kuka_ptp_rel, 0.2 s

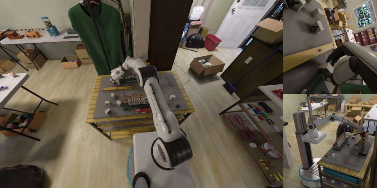R joints -14 62 56 32 69 -156, 773 330 56, 38 18 -91, -43 90 0, 36, tips 20 38 176, 34 96 178, 9 96 178, -14 57 94, -30 55 85. Torso joints 540. Base. Head -6 53. Camera 17 150 798, 60 -7 -80, -11 -99 0

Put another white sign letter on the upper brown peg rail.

PTP_REL {A1 0.00, A2 0.70, A3 -0.70, A4 0.01, A5 0.00, A6 -0.01}
GRIP(37.3)
